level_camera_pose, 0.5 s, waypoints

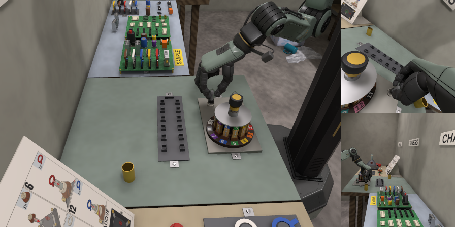R 137 510 679, 0 100 0, -100 0 4, 9, tips 20 42 148, 31 70 150, 8 71 149, -13 51 67. Camera 572, 1 66 75, 100 -1 0
R534628420500600500400500504009t500500500i500500500m500500500r500500500

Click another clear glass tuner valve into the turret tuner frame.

R535629420497600500400497504000t500514496i498493498m499493497
